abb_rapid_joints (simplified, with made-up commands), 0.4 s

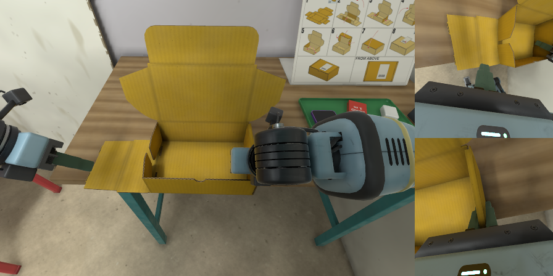R joints 105 33 -85 129 47 -97 93, 466 -103 847, 50 -1 -87, -2 -100 0, 9. L joints 95 78 -62 133 94 -63 36, 422 245 912, 25 -48 -84, -33 -86 39, 0. Torso joints 354. Base. Head 0 50. Camera 209 -1 1251, 64 0 -77, 0 -100 0
T_ROB_R: MoveAbsJ [104.9,33.1,-85.4,128.8,46.9,-97.2,92.6], v10, fine, tool0;
T_ROB_R: g_MoveTo 9.2;
T_ROB_L: MoveAbsJ [94.8,78.4,-61.7,133.0,93.7,-63.0,36.4], v10, fine, tool0;
T_ROB_L: g_MoveTo 0.0;
Set_torso [354.4];
Set_base [0.0,0.0,0.0];
Set_head [-0.1,50.0];

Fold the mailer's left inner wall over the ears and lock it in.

T_ROB_R: MoveAbsJ [104.3,33.3,-86.1,128.5,45.9,-96.5,92.5], v20, fine, tool0;
T_ROB_R: g_MoveTo 6.9;
T_ROB_L: MoveAbsJ [83.1,87.1,-66.5,124.6,102.4,-47.6,25.3], v300, fine, tool0;
